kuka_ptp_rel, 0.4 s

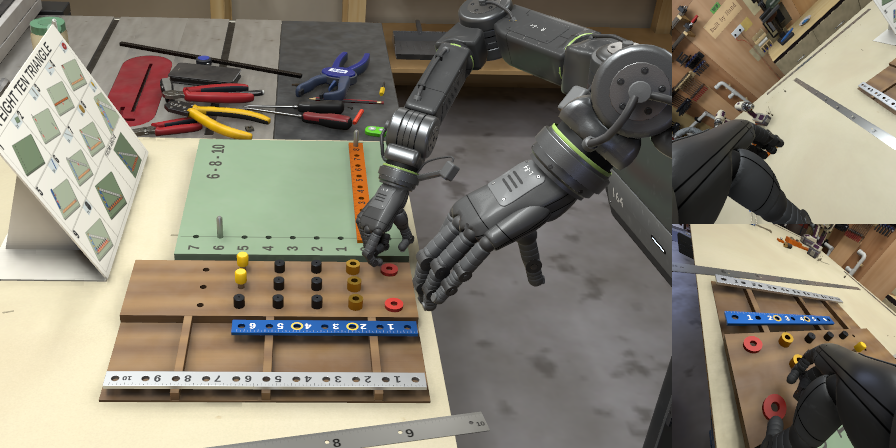R joints 85 75 -107 127 71 -40 29, 403 -204 43, -19 13 -97, 84 54 -9, 25, tips 13 13 91, 13 65 91, 5 36 63, -9 33 55, -18 33 50. L joints 162 63 -132 106 102 -77 36, 471 319 393, 0 0 -100, -100 0 0, 81, tips 13 10 103, 18 -89 104, 3 -90 105, -11 -90 102, -24 -88 86. Torso joints 768. Base. Camera 710 879 829, -16 -82 -54, -98 17 3

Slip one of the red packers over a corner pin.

R: PTP_REL {A1 -0.15, A2 -0.06, A3 0.07, A4 -0.25, A5 0.12, A6 0.10, A7 -0.23}
R: GRIP(24.7)
L: PTP_REL {A1 -0.05, A2 -0.03, A3 -0.01, A4 -0.06, A5 0.01, A6 0.04, A7 -0.03}
